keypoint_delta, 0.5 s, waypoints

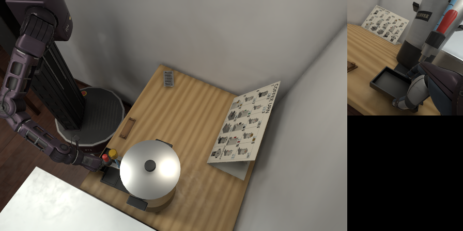R -266 1100 332, 30 93 20, 89 -20 -40, 36, tips 13 6 104, 13 71 105, 5 38 53, -8 34 48, -18 34 43. Base. Camera 1152, 4 88 47, 100 -5 0

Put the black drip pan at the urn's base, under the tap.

R549503443470491515446514529t501523497i502478496m500500500r499501499l500500500 B501500500
